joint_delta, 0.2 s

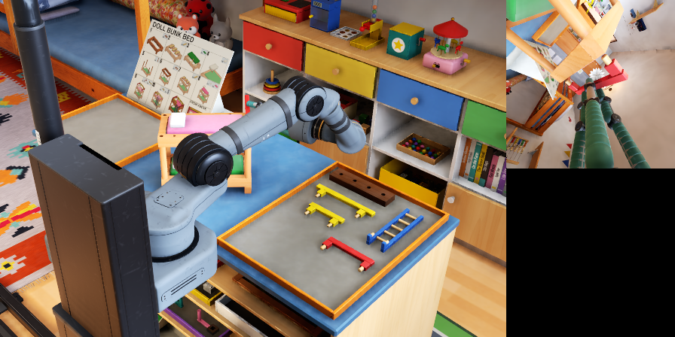R joints -13 23 69 74 24 131 -12, 592 241 245, -22 98 0, -98 -22 0, 21. Torso joints 736. Base. Camera -576 -858 1106, 61 57 -55, 69 -73 1

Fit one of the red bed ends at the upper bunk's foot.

R501499507498502496498491
